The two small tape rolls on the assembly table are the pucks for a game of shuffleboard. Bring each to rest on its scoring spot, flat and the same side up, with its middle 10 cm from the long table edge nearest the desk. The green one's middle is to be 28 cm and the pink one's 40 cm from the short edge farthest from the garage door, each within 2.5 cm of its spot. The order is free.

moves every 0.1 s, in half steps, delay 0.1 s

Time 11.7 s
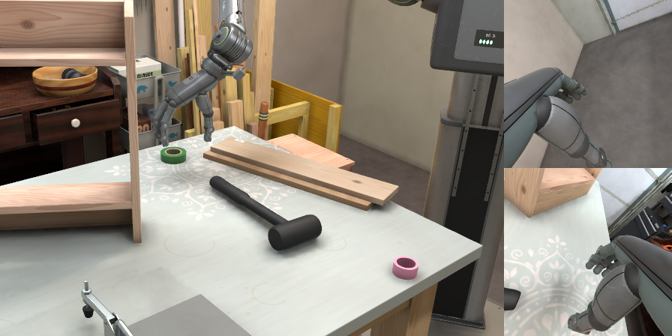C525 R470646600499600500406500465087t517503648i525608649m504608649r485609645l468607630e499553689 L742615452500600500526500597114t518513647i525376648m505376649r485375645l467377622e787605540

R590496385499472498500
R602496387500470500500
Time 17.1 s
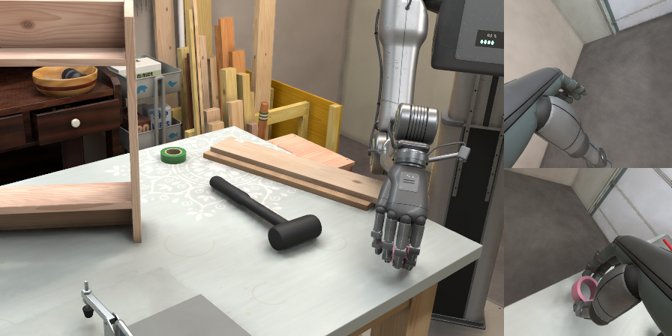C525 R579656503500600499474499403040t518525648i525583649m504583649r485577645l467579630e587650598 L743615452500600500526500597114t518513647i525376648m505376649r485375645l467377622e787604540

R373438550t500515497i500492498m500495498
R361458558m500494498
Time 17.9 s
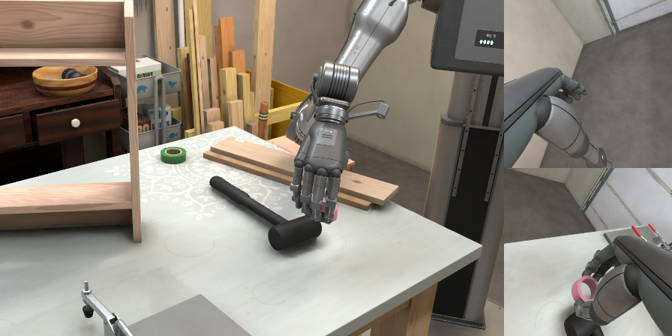C525 R541646519500600500474500403039t518526648i525583649m504583649r485577645l467579630e542640615 L743615452500600500526500597114t518513647i525376648m505376649r485375645l467377622e787604540

R372498595
R372498595
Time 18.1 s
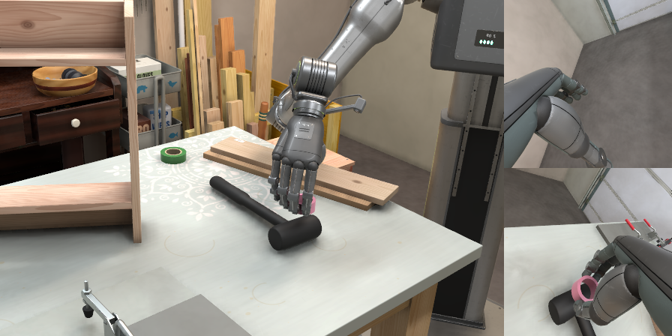C525 R531646526500600500474500403039t518526648i525583649m504583649r485577645l467579630e530635625 L743615452500600500526500597114t518513647i525376648m505376649r485375645l467377622e787604540

R374496594
R373496592
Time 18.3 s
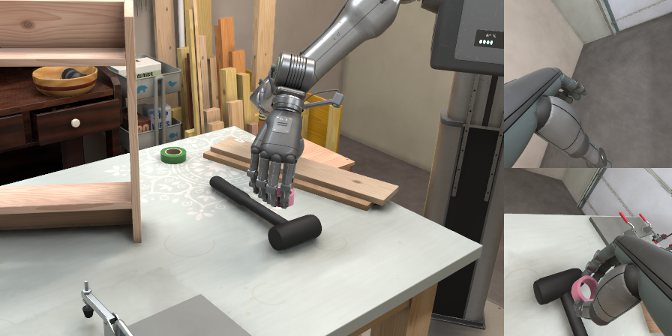C525 R521646533500600500474500403039t518526648i525583649m504583649r485577645l467579630e520628636 L742615452500600500526500597114t518513647i525376648m505376649r485375645l467377622e787604540

R373496592
R373496592
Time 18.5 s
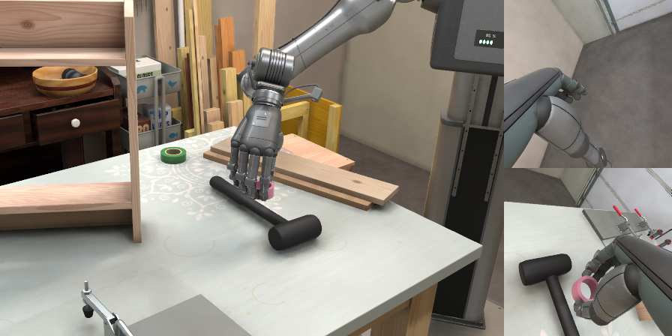C525 R511646540500600500474500403039t518526648i525583649m504583649r485577645l467579630e512619647 L742615452500600500526500597114t518513647i525376648m505376649r485375645l467377622e787604540

R374496594
R374496594
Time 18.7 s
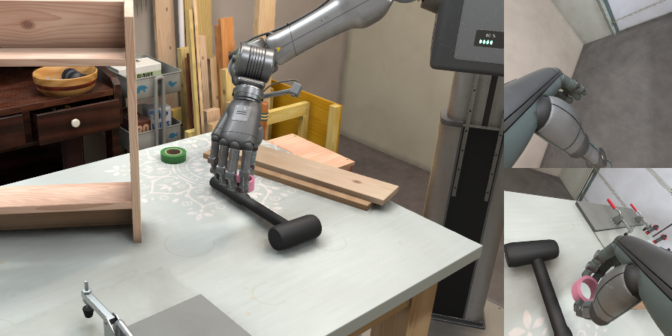C525 R502646547500600500475500403039t518526648i525583649m504583649r485577645l467579630e506610656 L742615452500600500526500597114t518513647i525376648m505376649r485375645l467377622e787604540

R374496594
R374496594
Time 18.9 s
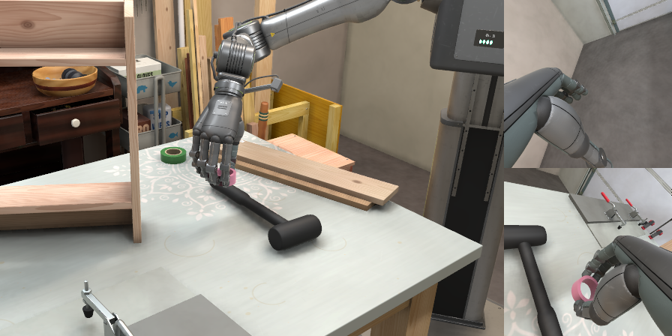C525 R489646556501600500475500403039t518526648i525583649m504583649r485577645l467579630e501596668 L742615452500600500526500597114t518513647i525376648m505376649r485375645l467377622e787604540

R373496592
R374496594501502502500
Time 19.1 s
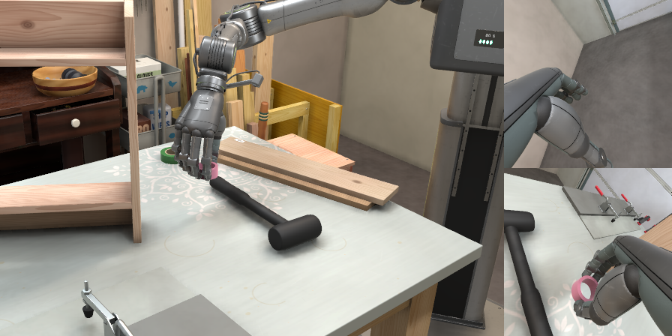C525 R482646561501600500475500403039t518526648i525583649m504583649r485577645l467579630e500591671 L742615452500600500526500597114t518513647i525376648m505376649r485375645l467377622e787604540

R377498597
R382500603
